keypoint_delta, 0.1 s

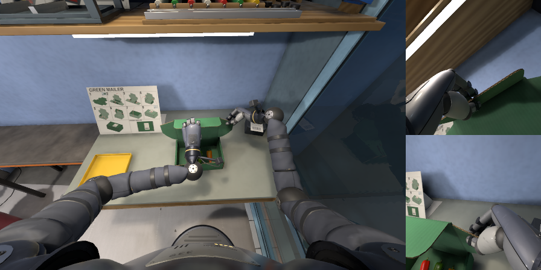R 128 492 501, -71 71 -3, -5 0 100, 0, tips 15 39 124, 20 52 126, 4 52 125, -13 50 122, -27 49 109. L -31 446 442, -4 38 93, 2 93 -38, 0, tips 16 -38 124, 22 -51 125, 3 -51 125, -13 -51 122, -28 -51 109. Base. Head 0 50. Camera 704, 0 77 64, 100 0 0

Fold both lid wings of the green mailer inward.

R501500501500500499500500499t503523491i500487495m500495497r500496499l500500500 L500534496498471514498460510t502478491i498512494m501507497r501504499l500500500 B500500500
